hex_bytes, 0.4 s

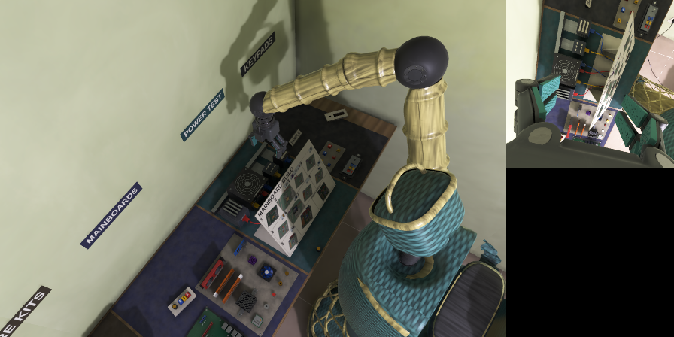R -65 1089 771, 1 100 -1, 82 -1 -57, 100. Base. Camera 1513, -10 85 53, 99 11 0

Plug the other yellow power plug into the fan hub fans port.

done
